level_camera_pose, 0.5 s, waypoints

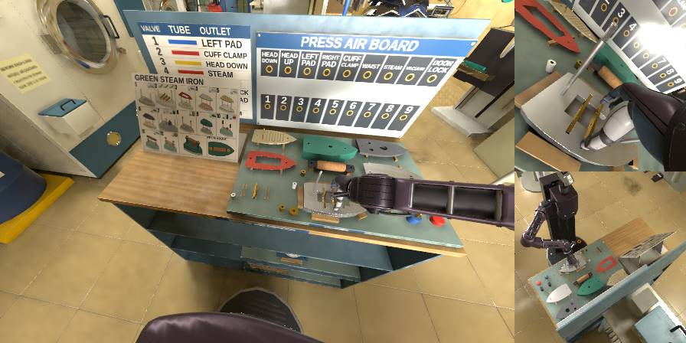R 242 462 289, 0 100 0, 18 0 98, 47, tips 13 -1 105, 13 78 106, 5 38 53, -8 35 47, -18 35 43. Base. Head 14 50. Camera 513, 0 76 65, 100 0 0
R560616322500600500518500598047t500500500i500500500m500500500r500500500l500500500 B500500500 E500500

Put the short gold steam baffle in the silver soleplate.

R560611322500600501518500598056t500494500i500508499m500499508r500499505l501498505 E501500
